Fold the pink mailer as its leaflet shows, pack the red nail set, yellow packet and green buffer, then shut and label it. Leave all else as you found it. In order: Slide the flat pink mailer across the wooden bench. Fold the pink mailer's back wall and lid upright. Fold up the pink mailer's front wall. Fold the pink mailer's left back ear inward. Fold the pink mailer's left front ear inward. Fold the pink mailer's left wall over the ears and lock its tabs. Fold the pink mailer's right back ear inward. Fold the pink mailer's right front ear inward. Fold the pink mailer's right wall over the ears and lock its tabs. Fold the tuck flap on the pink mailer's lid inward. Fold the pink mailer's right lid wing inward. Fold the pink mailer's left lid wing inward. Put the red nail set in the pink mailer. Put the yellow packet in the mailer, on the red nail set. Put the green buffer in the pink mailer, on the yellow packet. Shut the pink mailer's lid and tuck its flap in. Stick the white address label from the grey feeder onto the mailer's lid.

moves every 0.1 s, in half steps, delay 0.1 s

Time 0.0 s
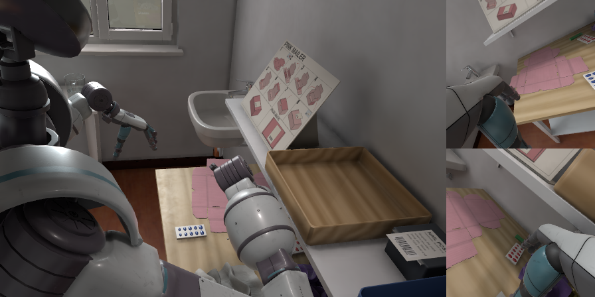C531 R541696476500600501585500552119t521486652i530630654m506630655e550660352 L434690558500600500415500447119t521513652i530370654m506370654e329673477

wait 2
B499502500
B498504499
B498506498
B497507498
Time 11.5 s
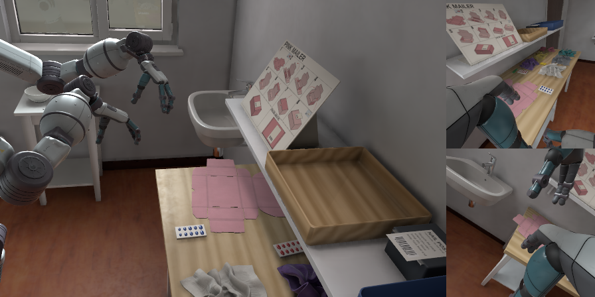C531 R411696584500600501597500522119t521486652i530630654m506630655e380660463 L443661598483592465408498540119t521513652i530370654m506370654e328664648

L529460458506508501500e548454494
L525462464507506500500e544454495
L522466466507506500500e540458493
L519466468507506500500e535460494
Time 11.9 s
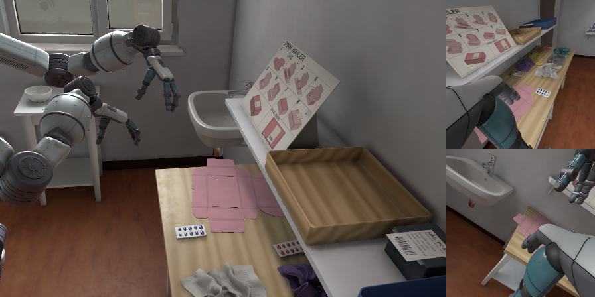C531 R411696584500600500597500522119t521486652i530630654m506630655e380660463 L449652589480594472411495546119t521513652i530370654m506370654e341651646

L517470472506504501500e534462495
L515474476506504501500e529464496
L513476480506504501500e525466496
L511476484506504501500e521468494
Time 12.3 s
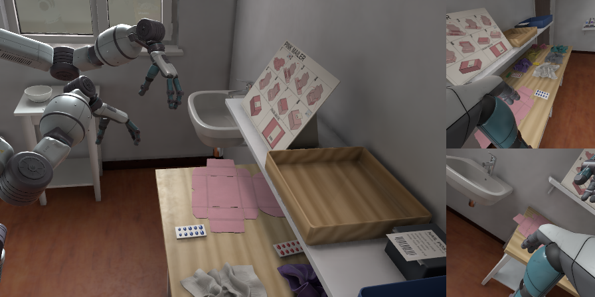C531 R411696584500600501597500522119t521486652i530630654m506630655e380660463 L452646584478595477413491549119t521513652i530370654m506370654e347643645

L509480486506502501500e518474494
L508484487504502499500e515480496
L507488490e512484499
L505490494502500499500
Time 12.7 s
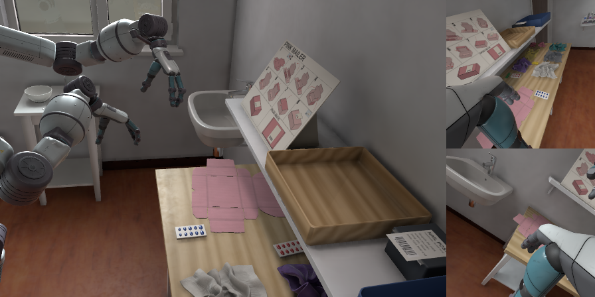C531 R411697584500600500597500522119t521486652i530630654m506630655e380661463 L454643581477595480414490550119t521513652i530370654m506370654e350639644

L502492496502500499500
L500498497
hold
hold
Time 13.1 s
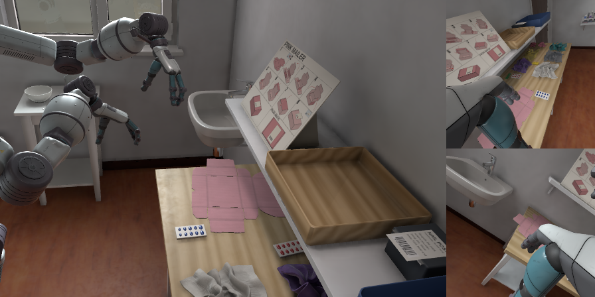C531 R411696584500600501597500522119t521486652i530630654m506630655e380661463 L454642581477596481414490550119t521513652i530370654m506370654e351638644

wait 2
R498502501501502502500
R497504502504502505500
R495506504506504508500
R495506504510506510500e495504494
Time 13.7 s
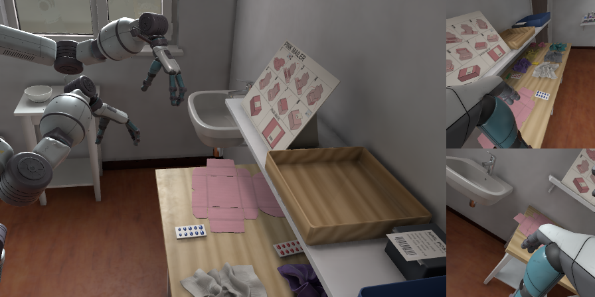C531 R410697585497600503598503521119t521486652i530630654m506630655e379661463 L454642581477596481414490550119t521513652i530370654m506370654e351638644

R495508506512508513500
R493508508515510516500e494506492 L500498500
R489510508517514520500e492508493 L500500500
R488510511520516523500e490512490
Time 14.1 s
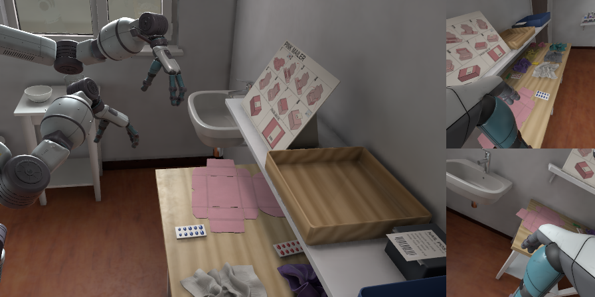C531 R409699587487598512598511515119t521486652i530630654m506630655e378662462 L454642581477596481414490550119t521513652i530370654m506370654e351638644

R487508512522518526500e487514490
R487508512522520529500e486516488
R488504511524522532500e483516488
R487504512526524535500e481518484
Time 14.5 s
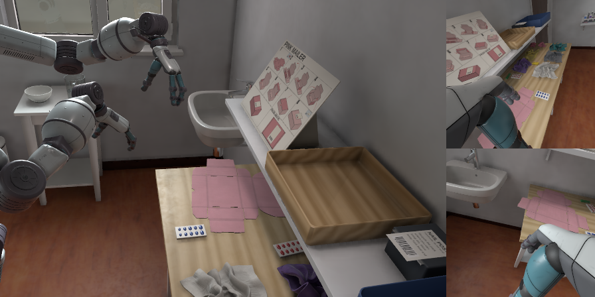C531 R405700590471591530595529505119t521486652i530630654m506630655e376665460 L454642581478596481414490550119t521513652i530370654m506370654e351638644

R490498513529528538500e480518483
R491494514531532542500e480520483
R494490512531534544500e478520481
R497486510532536549500e476522481
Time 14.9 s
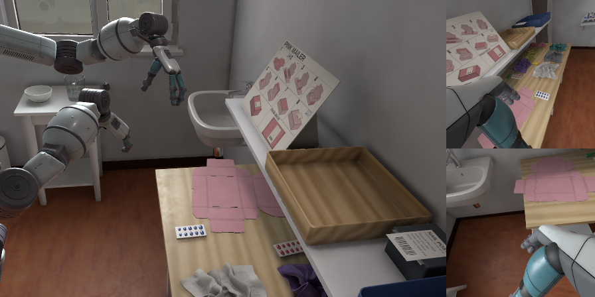C531 R402698594456570556582557494119t521486652i530630654m506630655e372669457 L454642581478596481414490550119t521513652i530370654m506370654e351638644

R503478508532540553500e473522480
R509474506532542556500e473522480
R517470500533544560500e472522479
R525466494532546563500e468522477
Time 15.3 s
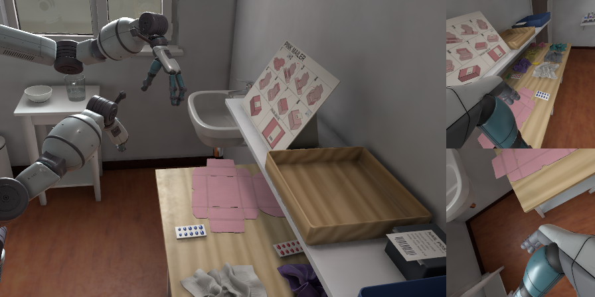C531 R404691597457529585544590492119t521486652i530630654m506630655e365675452 L454642581477596481414490550119t521513652i530370654m506370654e351638644

R535462486533546568500e466522475
R544460479534546572500e466522475
R552464469534548575500e464524475
R562460459536548578500e462522473
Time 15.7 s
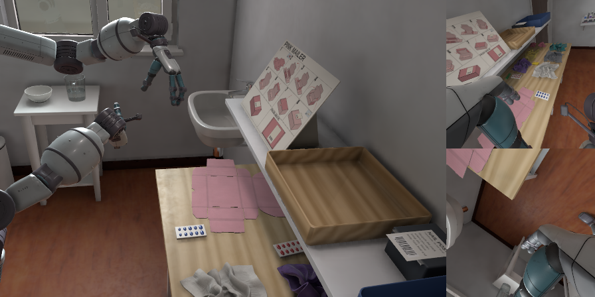C531 R414680593486490598491599509119t521486652i530630654m506630654e358680446 L454642581477596481414490550119t521513652i530370654m506370654e351638644

R572462446536546581500e461520472
R577466432538546584500e460520473
R583472420540544587500e456520471
R589478408542542589500e457518472
